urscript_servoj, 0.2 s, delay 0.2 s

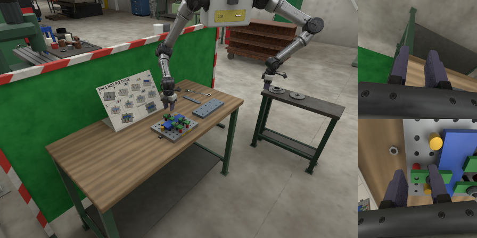R joints -12 31 1 89 32 -77 40, 312 -452 993, 0 0 -100, 66 75 0, 35. L joints 55 54 -123 115 34 -52 -39, 249 280 1040, 0 0 -100, 79 -62 0, 28. Torso joints 728. Base. Camera 1518 -625 1739, -81 16 -57, 20 98 -1
servoj([-0.2178, 0.5473, 0.0092, 1.5485, 0.5531, -1.3358, 0.7067]) # right
rq_move(160) # right
servoj([0.9581, 0.9381, -2.1448, 2.0089, 0.5860, -0.9148, -0.6825]) # left
rq_move(179) # left
set_torso([0.728])
set_base([0.000, 0.000, 0.0000])

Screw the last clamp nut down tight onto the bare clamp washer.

servoj([-0.2706, 0.7135, -0.1377, 1.5299, 0.6912, -1.1772, 0.1523]) # right
servoj([0.9583, 0.9381, -2.1448, 2.0091, 0.5857, -0.9157, -0.6823]) # left
set_base([0.000, 0.000, 0.0003])
